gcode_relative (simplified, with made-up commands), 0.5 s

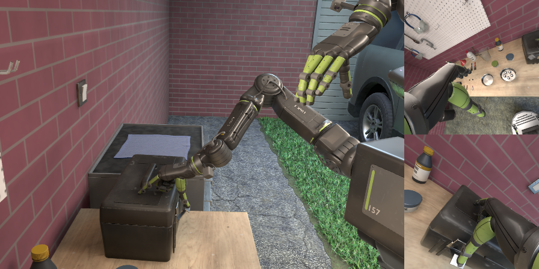R 542 -420 166, 29 -14 -95, 84 -45 32, 92, tips 13 -32 113, 22 114 120, 6 36 72, -10 34 63, -21 38 54. L 358 -12 560, 0 0 -100, -100 0 0, 96, tips 15 12 123, 21 -106 124, 4 -106 125, -13 -107 122, -28 -104 102. Camera 868 496 701, -42 -85 -32, -90 43 3

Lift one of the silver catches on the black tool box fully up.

T1 G91 G1 X-12.8 Y6.3 Z15.8 A-3.5 B-6.3 C0.0 S70.8
T1 M100 (thumb) 0.1 -0.9 -0.2
T1 M100 (index) 0.7 2.0 0.0
T2 G91 G1 X1.4 Y-1.4 Z-0.4
